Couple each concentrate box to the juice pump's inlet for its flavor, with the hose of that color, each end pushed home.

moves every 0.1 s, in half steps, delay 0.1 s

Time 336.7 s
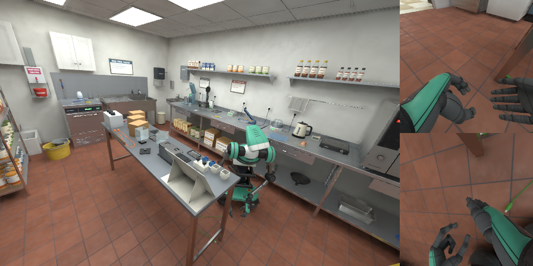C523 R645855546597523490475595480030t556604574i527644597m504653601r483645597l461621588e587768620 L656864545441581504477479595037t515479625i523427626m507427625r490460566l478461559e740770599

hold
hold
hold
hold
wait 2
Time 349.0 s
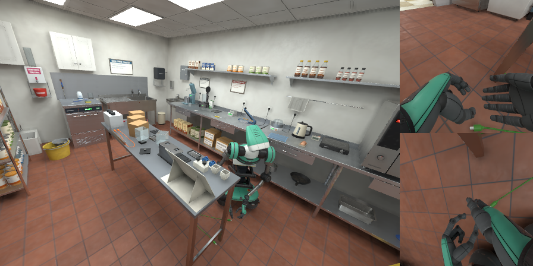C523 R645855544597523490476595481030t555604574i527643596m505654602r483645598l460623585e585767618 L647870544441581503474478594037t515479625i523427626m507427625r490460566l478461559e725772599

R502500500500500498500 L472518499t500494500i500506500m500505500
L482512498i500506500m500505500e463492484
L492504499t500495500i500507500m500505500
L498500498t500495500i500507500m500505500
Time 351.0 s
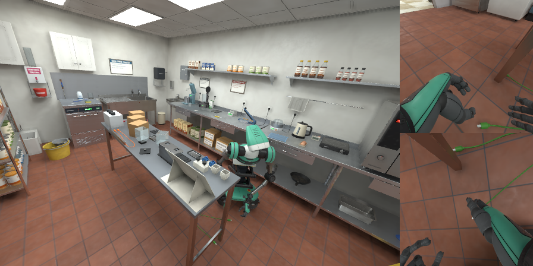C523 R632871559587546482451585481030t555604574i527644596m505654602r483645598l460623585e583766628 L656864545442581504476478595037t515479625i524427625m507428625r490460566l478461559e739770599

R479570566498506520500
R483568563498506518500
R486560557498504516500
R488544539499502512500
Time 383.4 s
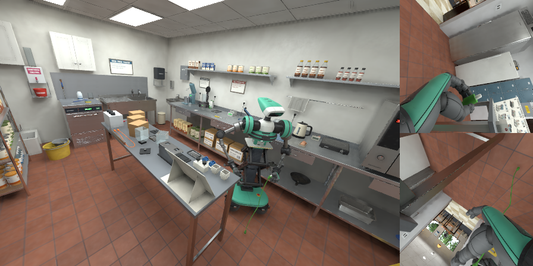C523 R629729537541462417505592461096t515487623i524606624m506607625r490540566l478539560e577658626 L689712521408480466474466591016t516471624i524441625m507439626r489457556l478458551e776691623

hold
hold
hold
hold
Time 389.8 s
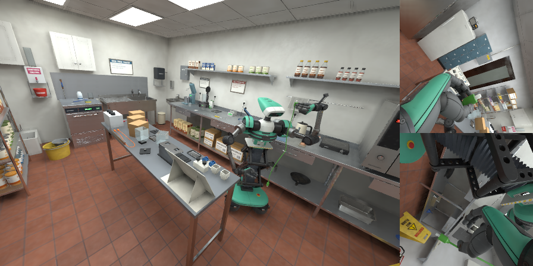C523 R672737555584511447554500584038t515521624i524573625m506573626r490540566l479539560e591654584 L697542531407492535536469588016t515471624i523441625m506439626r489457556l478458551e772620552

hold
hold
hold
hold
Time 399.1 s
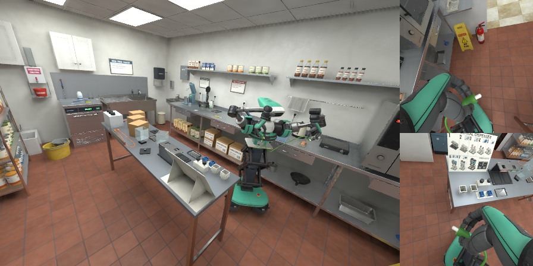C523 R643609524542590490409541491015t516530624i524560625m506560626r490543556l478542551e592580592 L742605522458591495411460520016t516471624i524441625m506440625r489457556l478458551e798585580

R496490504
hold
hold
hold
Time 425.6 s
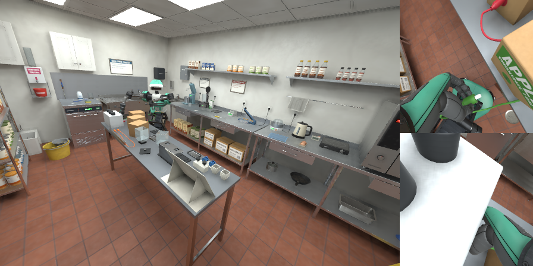C523 R224690772519590461433541562014t511531623i516559625m506560626r490543556l478542551e223614856 L311681836450581532436441549016t515471624i524441625m506440625r489457556l478458551e398600834

hold
R493502493t513543476i503480491m498475485
R496504496t513541480i503481492m499477487
R498504496t506521493i501491497m499488495
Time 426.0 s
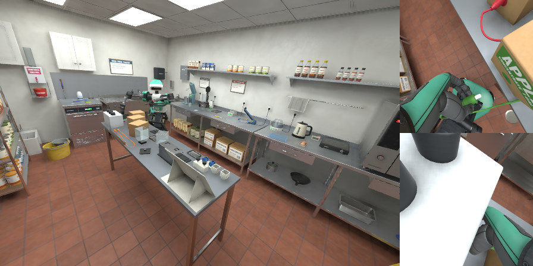C523 R224690772519590462433540562014t511531624i518559625m506560626r490543556l478542551e223614856 L311681835450581532436441549016t515471624i524441625m506440625r489457556l478458551e398600834

Rt499500500i497500500m499500500
Rt498499500i497501500m500501500
Rt499499500i498501500m500502500
R506502505500504498500t501499499i499502499m500502499
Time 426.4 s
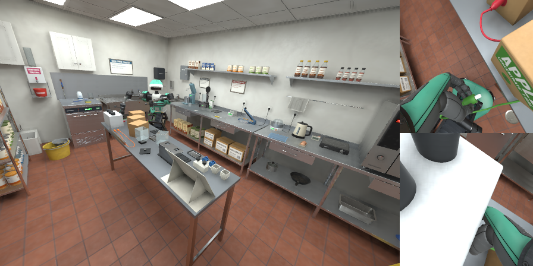C523 R224690772519590461433541562018t510528624i517561626m505561626r490543556l478542551e223614856 L311681835451581532436441549016t515471624i524441625m506440625r489457556l478458551e398600834

R516502516502508496500t502500500i500501500r500500501l500500501
R526502523505514492500t501499500i500501500m501503500
R530502523505520490500
R528504521505520490500i501500500r500499501l500499501
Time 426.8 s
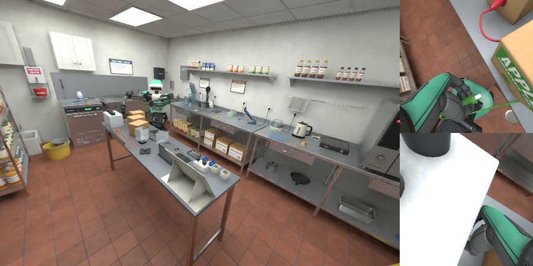C523 R227691774519590461437541566021t511527624i517562625m505564626r490543557l478542551e222613856 L311681835451581532435441549016t515471624i524441625m506440625r489457556l478458551e398600834

R522506516505516492500t502501500i503501500r500498503l500500501
R513506509t503502500i504501500m500500499r500499503l501498503e502496500
R506502505502504498500i503502500m500499499r500497504l501499503
Ri503501500r500499506l501499505
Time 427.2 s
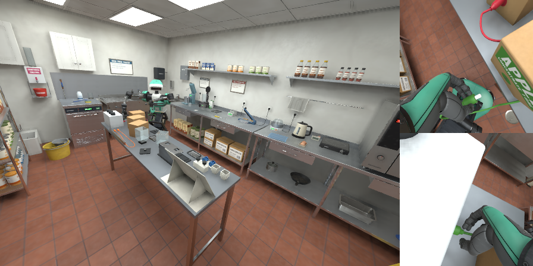C523 R231692778519590462447542574022t513527624i520563625m506565626r490541559l478541553e222613857 L311681835451581532435441549016t515471624i524441625m506440625r489457556l478458551e398600834

Rt501500501i503500500
Rt501504501i502495500m500495500r500501504l501499504
hold
Rt501506500i500494500m500495500
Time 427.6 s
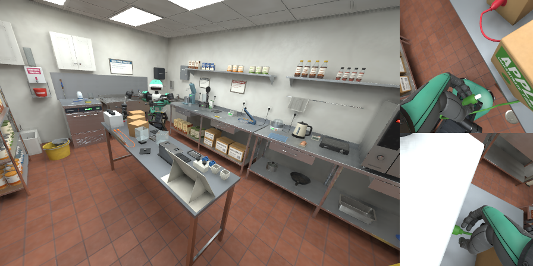C523 R231692778519591462448542574019t514529625i524563626m506563625r490540565l479539558e222613856 L311681835451581532435441549016t515471624i524441625m506440625r489457556l478458551e398600834

Rt500506500i500494500m500495500 Lm499513494
Rt500506500i500494500m500495500
Rt500506500m500495500
Rt500501499i500499499m500495500
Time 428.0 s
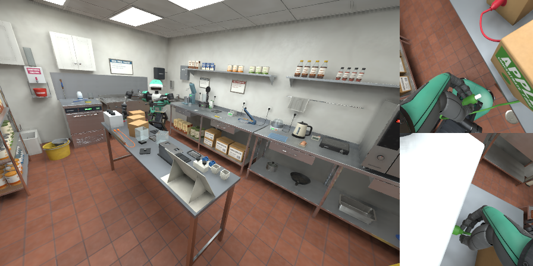C523 R231692778519591462448542574006t515535625i524557626m506557625r490540566l479539560e222613856 L311681835451581532435441549016t515471624i524441625m505439626r489457556l478458551e398600834

R500500500m500494500
Rm500494499
Rm500493499
Rt502510498i499496499m500496498r500500499
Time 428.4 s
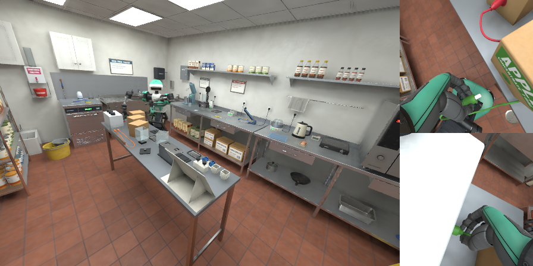C523 R231692778519591462448542574004t514535625i524556625m506552626r490540566l479539560e222613856 L311681835451581532435441549016t515471624i524441625m505439626r489457556l478458551e398600834

Rt503519494i498492497m499492495r500500497l500500498
Rt503521493i498491497m499492494l501500497
Rm499491495r500500497
Rt503522491i498490496m499489494r500500497l501500497
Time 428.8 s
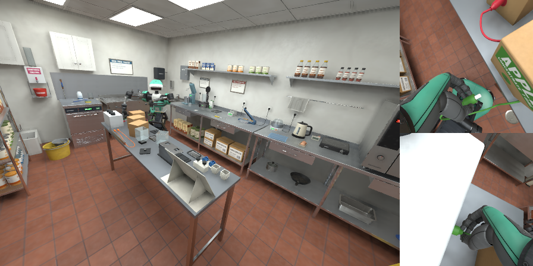C523 R232692778519591462448542574000t514538624i524555625m506551625r490540564l479539558e222613856 L311681835451581532435441549016t515471624i524441625m505439626r489457556l478458551e398600834

R500498500t503517494i498492497m499491496r500500497
R500498498r500500497l500500498
R498496496t502517494i498491497r500500497l500500498
R495496493t503520492i498490496m498490494l500500498
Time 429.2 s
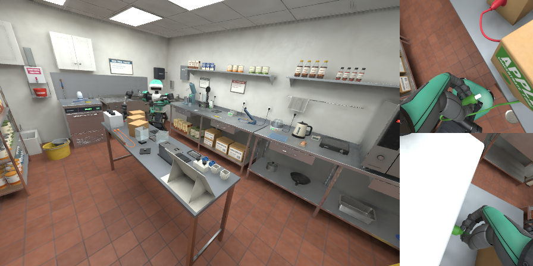C523 R232692778519591462448542574000t514539624i524555625m508551625r490540561l479539555e222613856 L311681835451581532435441549016t515471624i524440625m505439626r489457556l478458551e398600834

R493496491t503523490i497488495m498488493r500501497l500501498
R491498489t504527488i496486494m497487493
R487498489t505530485i496484493m498485491l500501499
R485498486t507532483i496482492m501484490r499501499l500501499
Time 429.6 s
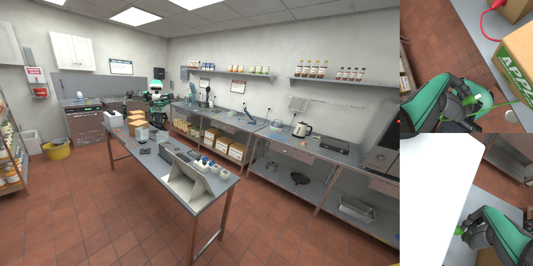C523 R231692777519591462448542574000t512540623i523554625m503550625r491541557l479540552e223613856 L311681835450581532436441549016t515471624i524440625m505439626r489457556l478458551e398600834

R483500486t507534481i496481491m498482489
R480500482r499501499l500501499
R480498480r500501499
R478498478l500501499
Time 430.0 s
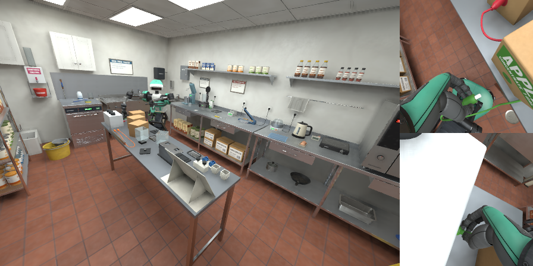C523 R231692777520591463448541575000t513543622i525554625m506550625r490542557l478541551e224614855 L311681836450581532436441549016t515471624i524440625m505439626r489457556l478458551e398600834

R482496480r500501499l500501500
hold
R482496480m498481488
hold
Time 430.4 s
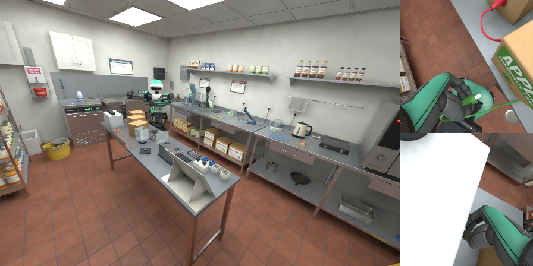C523 R230692776520591464448541575000t513544622i525555625m506550625r490543556l478542551e225615854 L311681836450581532436441549016t515471624i524440625m505439626r489457556l478458551e398600834

Lt502473489i497513495
hold
R486496484i494480491
R491498491
R496498498
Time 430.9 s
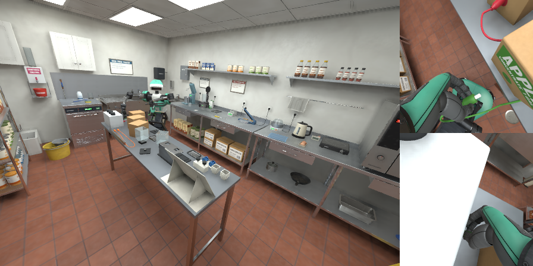C523 R230692776520591464448541575000t512545622i525555626m506550625r490543556l478542551e225615854 L311681836450581532436441549016t515470624i523440625m505440626r489457556l478458551e398600834

R504500504
R506500505
R504500504
Rt506526486i495484492m499486491r500500501l500499501
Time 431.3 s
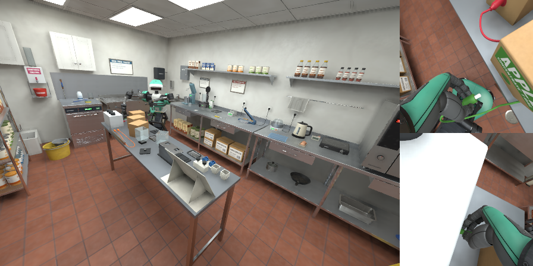C523 R230692777519591462448542575000t513545622i525554626m506549625r490543556l478542551e223614856 L310681835451581532435441549016t515470624i523440625m505440626r489457556l478458551e398600833

Rt503508496i498496497m500500497r500499502l500500503
Rt502488502i500509500m501514500r500498505l501498506 Lt501473490i499514495m501513494
Rt501481503i501512500m500518500r500498508l501498507
Rt501479503i500512500m500518501
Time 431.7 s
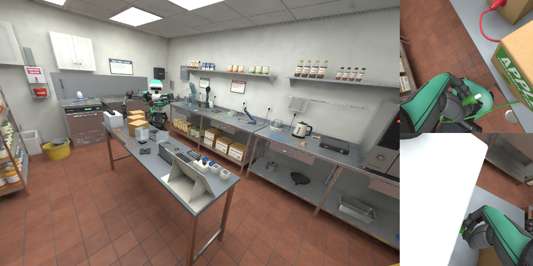C523 R231692777519591462448542574000t514542622i524558625m506553624r490542558l478541554e223614856 L311681835451581532435441549016t515470624i523440625m505439626r489457556l478458551e398600834

Rt500488501i500507500m500508501r500500504l501499503
Rt500497500i500502500m500501500r500500502
Rr500500502
hold
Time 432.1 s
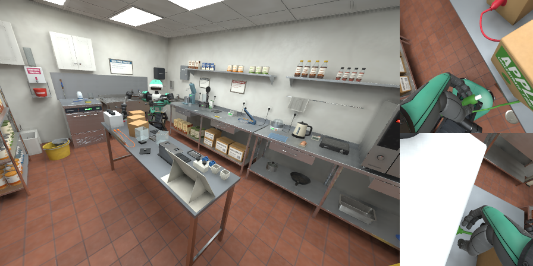C523 R231692777519591462448542574029t515524624i524569625m506569625r490540565l479539559e223614856 L311681835451581532435441549016t514471624i524441625m507439626r489457556l478458551e398600834

Rt500501500
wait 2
R498490504
R495478510
R494462515498494500500 Lt503472489i497512495
R498450522498486502500
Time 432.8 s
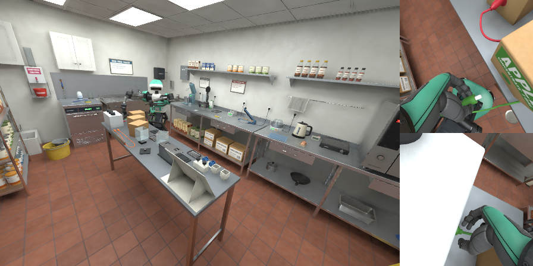C523 R230690778519591462448542574027t515526624i524568625m506568625r490540566l479539560e222613857 L311681835451581532435441549016t514471624i524441625m507439626r489457556l478458551e398600834

R505442525497478506500
R520442524497472506500
R530446521497468506500
R538454518497470506500t500499500m500501500
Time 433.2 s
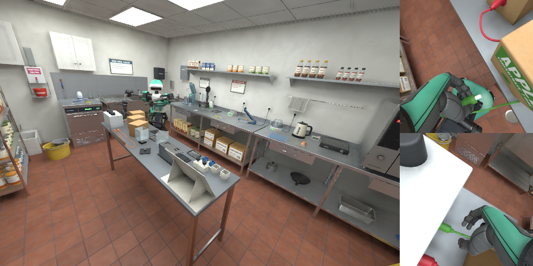C523 R232680783522590463437542565027t515526624i524568625m506568625r490540566l479539560e217606863 L311681835451581532435441549016t514471624i523441625m507439626r489457556l478458551e398600834

R535466516497476506500t500498500i500502500m500502500e496472516
R525478509498484504500 Lt504472489
R514488505500490500500i500501500
hold
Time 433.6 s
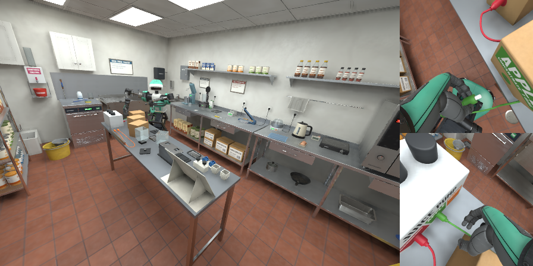C523 R238672786525590465425541552031t515524624i524570625m506570625r490540566l479539560e215601866 L311681835451581532436441549016t514471624i523441625m507439626r489457556l478458551e398599834

R502500500500500500500
hold
hold
R500498500500498500500
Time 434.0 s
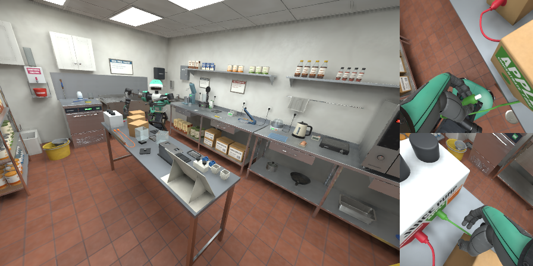C523 R239672786525590466424541551031t515524624i524570625m506570625r490540566l479539560e215601866 L311681835451581532435441549016t515471624i523441625m507439626r489457556l478458551e398600834

R500492500500494500500t500494500i500506500m500506500 L500504500
R498486500502488500500t500488500i500512500m500511500 L500508500
R498476500502478500500t500484500i500516500m500516500 L500514500498502500500
R498468498504468500500t500482500i500517500m500517500 L500518502498502502500
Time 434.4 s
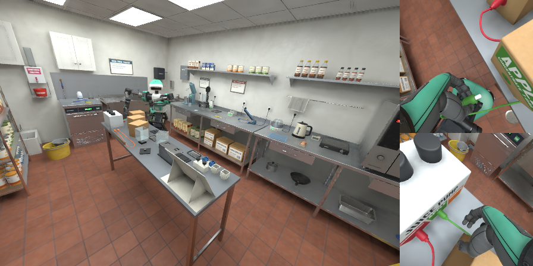C523 R239670786527591467422540548042t515519625i524575626m506575625r490540566l479539560e215601866 L311682835451581532436441549016t515471624i523441625m507439626r489457556l478458551e397600833

R500462498504462500500t500482500i500517500m500517500 L500522502
R500460498504462500500t500486500i500513500m500513500 L500520500498500502500
R500460498504462500500 L500514500
R502462498504462502500 L500510500
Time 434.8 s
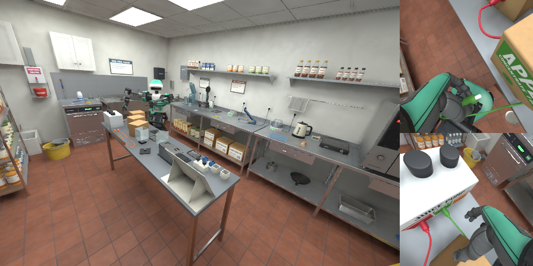C523 R239663786533591477413539529085t515497625i524597626m506596625r490540566l479539560e214599868 L311686835450581531437441550016t515471624i523441625m507439626r489457556l478458551e397602833

R510464499504460502500
R516466500504460502500 Lt505472489m498514493
R522468498502460502500
R528472499502462502500
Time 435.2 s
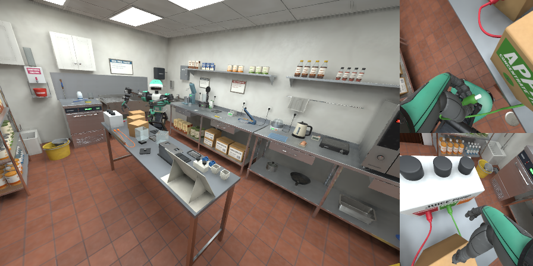C523 R241656786537592490407537504091t515494625i524600626m506599625r490540566l479539560e214597869 L311687835450581531437441550016t515471624i523441625m507439626r489457556l478458551e397602832

R534478500504462502500
R536484502504462502500
R536488500502462502500e511488495 Lt502472489m499512494
R538490500502460502500
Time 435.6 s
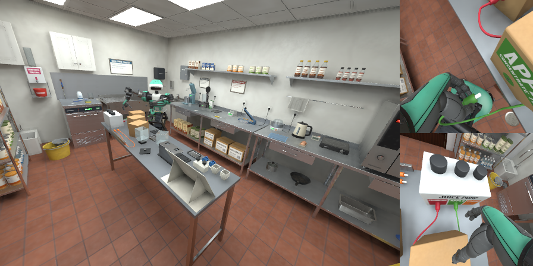C523 R247651786536593502409536480091t515494625i524600626m506599625r490540566l479539560e216596868 L311687835450581531437441550016t517471624i523440625m506440625r489457556l478458551e397602832

R540492502502460504500
R540494502502462504500
R540496502502462504500
R540498500502462504500 Lt501473489m500512495
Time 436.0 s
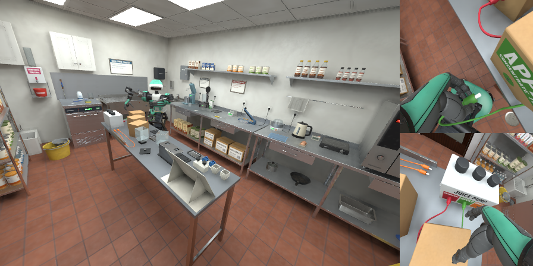C523 R255650787532594513417534456091t515494625i524600626m506599625r490540566l479539560e218594867 L311687835450581531437441551016t517471624i523440625m505440625r489457556l478458551e397602832

R538500500502462502500
R534500502502466502500
R526502503500474502500
R518502502500484502500
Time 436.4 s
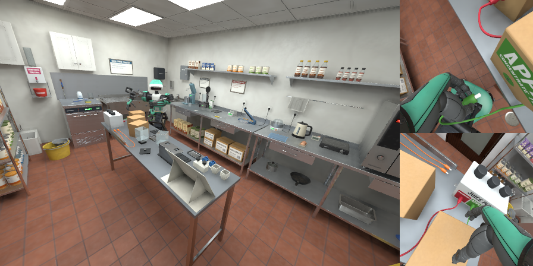C523 R262650788525594522431533436091t515494625i524600626m506599625r490540566l479539560e220594865 L311687835450581531437441551016t516470624i523440625m505440625r489457556l478458551e397602832

R508500501500492500500
hold
Lt500473490
hold
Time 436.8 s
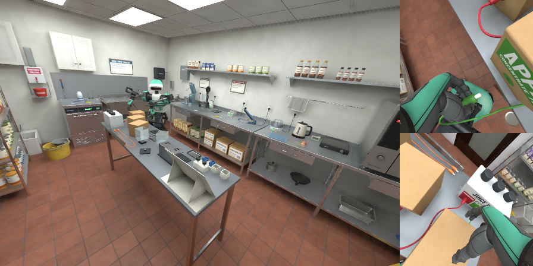C523 R265650788522595524436533430091t515494625i524600626m506599625r490540566l479539560e220594865 L311687835450581531437441551016t516470624i523440625m505440625r489457556l478458551e397602832

R500500500 L498500500
R499508494 L491504489500502502500e490496499
R495518487 L478508476498502502500e481502494
R493530487 L466512460496504502500e473510489
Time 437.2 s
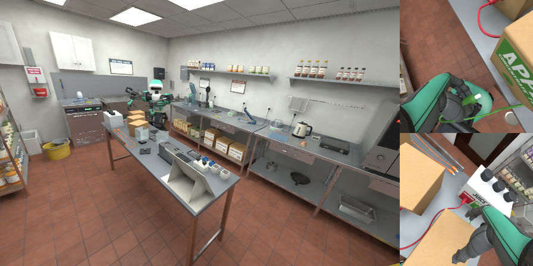C523 R265651787522595524436533431091t515494625i524600626m506599625r490540566l479539560e221594864 L310688834450581531437441551016t515470624i523440625m505439626r489457556l478458551e396602832

R493534489 L457512453496504504500e465512488
R496536496 L460508458e469510489
R498534500e500506496 L469504467498502502500
R500526500 L478500476498502502500
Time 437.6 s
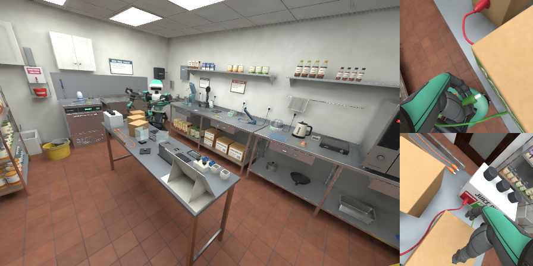C523 R263657785522594524436533431091t515494625i524600626m506599625r490540566l479539560e221597863 L302690826449580531439441554016t515470624i523440625m505439626r489457556l478458551e389604830

R502518500 L484500482
R502514502 L491502491
L496498496498500502500
L500498500
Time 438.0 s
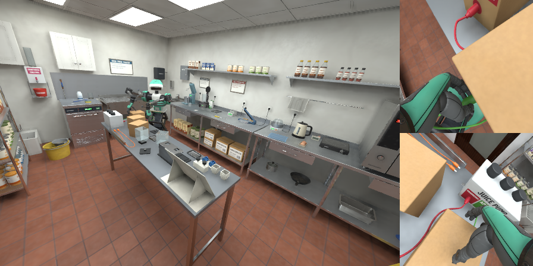C523 R264662785522594524436533431091t515494625i524600626m506599625r490540566l479539560e221598862 L299690821449580531440441555016t515470624i523440625m505439626r489457556l478458551e386606829

hold
hold
hold
hold
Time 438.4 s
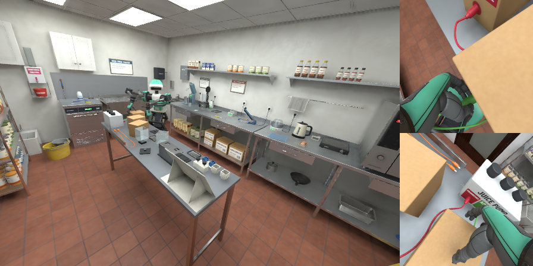C523 R264662785522594524436533431091t515494625i524600626m506599625r490540566l479539560e221598862 L299690821448580530441441555016t515470624i523440625m505439626r489457556l478458551e386605829

R500498500
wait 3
L496500496
L493500493
L493500493
L493498493
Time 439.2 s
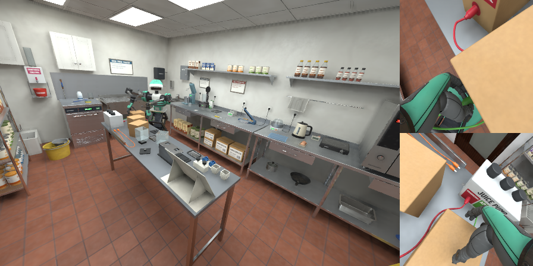C523 R264662785522594524436533431091t515494625i524600626m506599625r490540566l479539560e221598862 L298690821448580530441441555016t515470624i523440625m505439626r489457556l478458551e386606829

L493498493
L493500493
L493500493
L491498491
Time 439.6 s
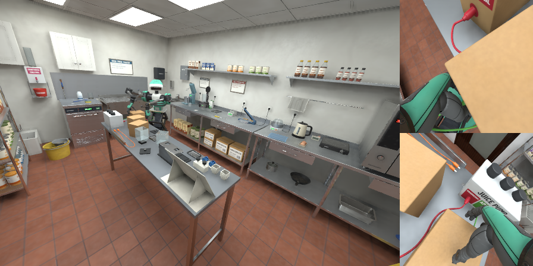C523 R264662785522594524436533431091t515494625i524600626m506599625r490540566l479539560e221598862 L297690819449580530441441555016t515470624i523440625m505439626r489457556l478458551e385606829

hold
Lm500514493
hold
hold
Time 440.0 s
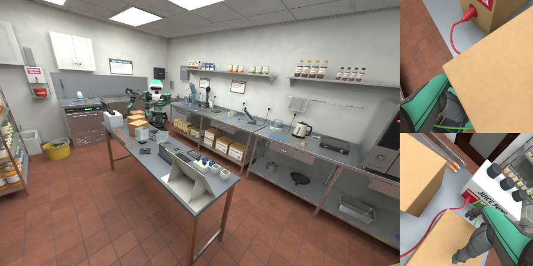C523 R264662785522595524436533431091t515494625i524600626m506599625r490540566l479539560e221598862 L297690819449580530440441555016t513470624i523440625m505438626r489457556l478458551e384607829

hold
R502500504
R503500506
R505500509
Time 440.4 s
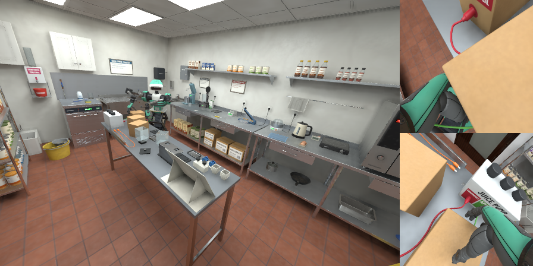C523 R264662786522595524436533431091t515494625i524600626m506599625r490540566l479539560e221598863 L297690818449580530440442555016t513470624i523440625m506438626r489457556l478458551e384607829

R505500509
R505500509
R507500507
R507502507 Lt505474490m500515493
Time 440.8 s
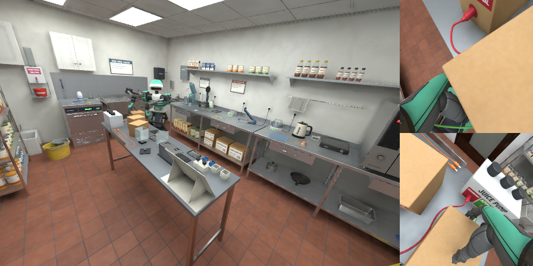C523 R266662788522595524436533431091t515494625i524600626m506600625r490540566l479539560e220597863 L297690818449580530440442555016t513470624i523440625m506438626r489457556l478458551e384607829

R507502509
R507502511i500498500
R496500498i500496501m500496501 L498500500500500500500
Ri499494501m500494501
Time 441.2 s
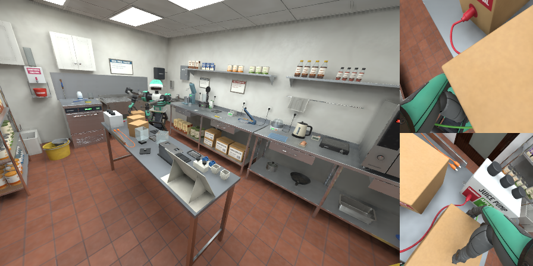C523 R267662789522595523436532430095t515494625i524604624m506604625r490540566l479539560e220597863 L297691818449581530440442555016t513470624i523440625m506438626r489457556l478458551e384607829

Ri499494501m500494501
Rm500496500
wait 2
R504500504i500497501
R505500509
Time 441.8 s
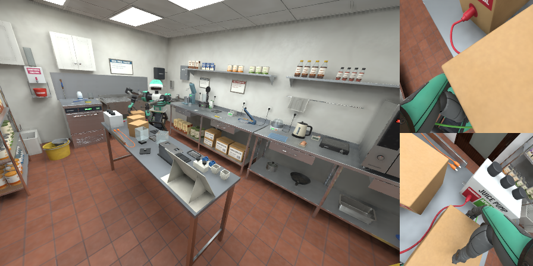C523 R266662788522595524436533431091t515494625i524599625m506600625r490540566l479539560e220597863 L297691819449581531440442555016t514470624i523440625m507438626r489457556l478458551e384607829

Ri500496501m500496500 Lt506474490
hold
Rm500494500
Ri499494501
Rm500494500 Lt506472489i498514495m499516493
Ri499493502m500493501 L494498495
L493498493t506471488m499517492
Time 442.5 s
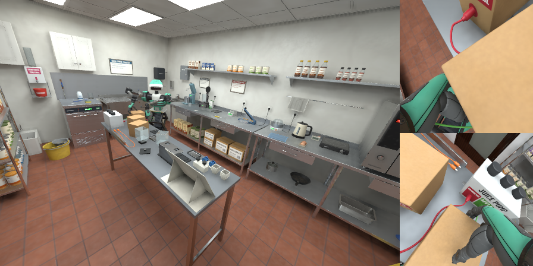C523 R266662788522595524436532430092t515494625i524601625m507601625r490540566l479539560e220597863 L297691819449581531440442555016t514470624i523440625m507439626r489457556l478458551e384607829

Rm499493501 L489498491
Ri499492501m499492501 L487496489
R504502504 L485496486
Rm500491500 L483496486t509471488
